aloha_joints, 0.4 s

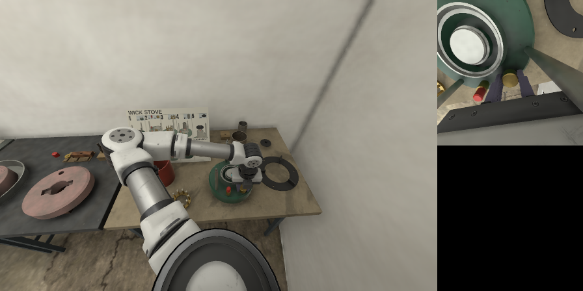R joints -45 97 102 135 94 76 92, 559 -121 81, 1 0 -100, -3 -100 0, 31. Torso joints 674. Base. Camera 251 -3 667, 70 -3 -71, -4 -100 0
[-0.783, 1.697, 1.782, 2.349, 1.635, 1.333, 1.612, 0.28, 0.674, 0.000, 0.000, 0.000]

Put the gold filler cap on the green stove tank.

[-0.776, 1.683, 1.810, 2.341, 1.663, 1.322, 1.608, 0.00, 0.673, 0.000, 0.000, 0.000]
